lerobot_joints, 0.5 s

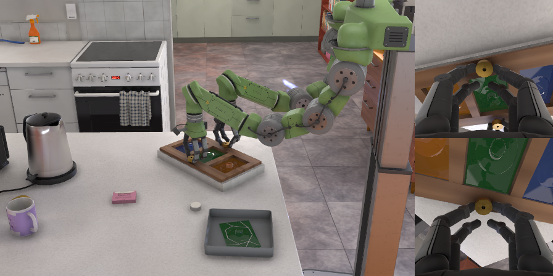R joints -21 -3 61 59 111 158 155, 496 -37 63, 0 0 -100, 92 -39 0, 25, tips 18 -21 147, 18 20 147, -18 13 145, -18 -14 145. L joints -9 26 27 62 67 -156 -154, 597 112 63, 0 0 -100, 64 -77 0, 26, tips 18 21 147, 18 -21 147, -18 -15 146, -18 16 145. Torso joints 776. Base. Camera 229 1769 918, 17 -89 -42, -98 -19 -1
{"right_j1.pos": -21.1, "right_j2.pos": -2.6, "right_j3.pos": 60.7, "right_j4.pos": 58.5, "right_j5.pos": 111.0, "right_j6.pos": 158.5, "right_j7.pos": 154.7, "right_grip.pos": 20, "right_thumb_x.pos": 18.3, "right_thumb_y.pos": -20.6, "right_thumb_z.pos": 146.8, "right_index_x.pos": 18.4, "right_index_y.pos": 20.4, "right_index_z.pos": 146.6, "right_middle_x.pos": -18.4, "right_middle_y.pos": 13.4, "right_middle_z.pos": 145.0, "right_ring_x.pos": -18.4, "right_ring_y.pos": -13.5, "right_ring_z.pos": 145.0, "left_j1.pos": -9.3, "left_j2.pos": 26.4, "left_j3.pos": 27.1, "left_j4.pos": 62.4, "left_j5.pos": 67.2, "left_j6.pos": -156.2, "left_j7.pos": -154.1, "left_grip.pos": 21, "left_thumb_x.pos": 18.2, "left_thumb_y.pos": 21.3, "left_thumb_z.pos": 146.8, "left_index_x.pos": 18.4, "left_index_y.pos": -20.7, "left_index_z.pos": 147.0, "left_middle_x.pos": -18.4, "left_middle_y.pos": -14.6, "left_middle_z.pos": 145.5, "left_ring_x.pos": -18.4, "left_ring_y.pos": 16.2, "left_ring_z.pos": 145.4, "t1.pos": 776.0, "forward.pos": 0.0, "left.pos": 0.0, "turn_left.pos": 0.0}

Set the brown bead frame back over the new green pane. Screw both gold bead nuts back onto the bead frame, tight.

{"right_j1.pos": -20.9, "right_j2.pos": -2.5, "right_j3.pos": 64.2, "right_j4.pos": 53.4, "right_j5.pos": 114.7, "right_j6.pos": 153.7, "right_j7.pos": 134.7, "right_grip.pos": 25, "right_thumb_x.pos": 18.3, "right_thumb_y.pos": -24.2, "right_thumb_z.pos": 147.1, "right_index_x.pos": 18.4, "right_index_y.pos": 24.2, "right_index_z.pos": 147.0, "right_middle_x.pos": -18.4, "right_middle_y.pos": 18.5, "right_middle_z.pos": 146.0, "right_ring_x.pos": -18.4, "right_ring_y.pos": -18.6, "right_ring_z.pos": 146.0, "left_j1.pos": -9.7, "left_j2.pos": 27.3, "left_j3.pos": 28.4, "left_j4.pos": 59.2, "left_j5.pos": 65.0, "left_j6.pos": -153.5, "left_j7.pos": -132.2, "left_grip.pos": 25, "left_thumb_x.pos": 18.2, "left_thumb_y.pos": 24.7, "left_thumb_z.pos": 147.0, "left_index_x.pos": 18.4, "left_index_y.pos": -23.8, "left_index_z.pos": 147.3, "left_middle_x.pos": -18.4, "left_middle_y.pos": -17.1, "left_middle_z.pos": 145.4, "left_ring_x.pos": -18.4, "left_ring_y.pos": 18.7, "left_ring_z.pos": 145.3, "t1.pos": 773.8, "forward.pos": 0.0, "left.pos": 0.0, "turn_left.pos": 0.0}
